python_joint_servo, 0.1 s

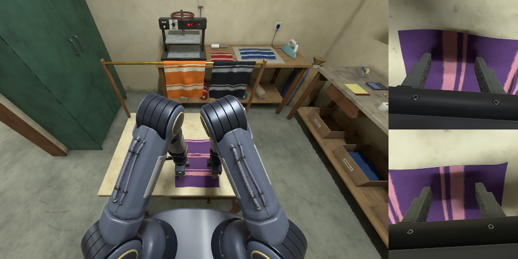R joints -41 64 -37 114 43 20 -112, 394 -109 833, 0 0 -100, -100 0 0, 62. L joints -39 62 -27 111 17 18 -83, 394 70 832, 0 1 -100, 100 0 0, 62. Torso joints 590. Base. Head 0 50. Camera 50 0 1599, 64 0 -77, 0 -100 0
right.servo_j([-0.709, 1.110, -0.648, 1.993, 0.752, 0.358, -1.956])
right.gripper.move(0.062)
left.servo_j([-0.677, 1.089, -0.475, 1.944, 0.293, 0.318, -1.442])
left.gripper.move(0.062)
torso.move(0.590)
base.move(0.000, 0.000, 0.000)
head.move(0.000, 0.872)

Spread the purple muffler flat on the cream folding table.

right.servo_j([-0.665, 1.085, -0.577, 2.077, 0.771, 0.250, -1.995])
right.gripper.move(0.059)
left.servo_j([-0.670, 1.086, -0.445, 2.034, 0.297, 0.225, -1.442])
left.gripper.move(0.059)
head.move(0.002, 0.871)
